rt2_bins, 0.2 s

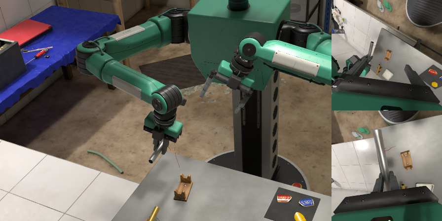R 579 -76 167, 0 -23 -97, -3 97 -23, 17. L 436 78 288, 25 -43 -87, -20 86 -48, 110. Camera 1621 599 1210, -69 -42 -59, -45 89 -11

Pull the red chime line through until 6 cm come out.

0 131 135 114 111 126 149 255 128 128 128 128 128 128 0
